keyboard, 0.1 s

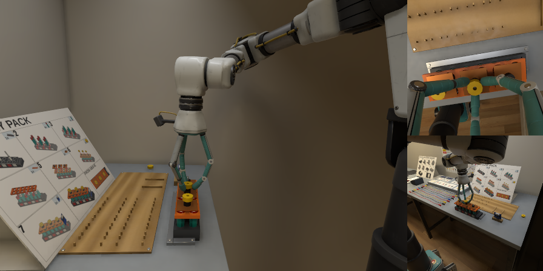R -30 255 558, 0 100 0, 58 0 82, 21, tips 0 -17 199, 15 8 199, -15 9 199. Base. Camera 351, 1 21 98, 100 -5 0

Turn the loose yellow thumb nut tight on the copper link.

> e12 x16 thumb 0 1 0 index -1 0 0
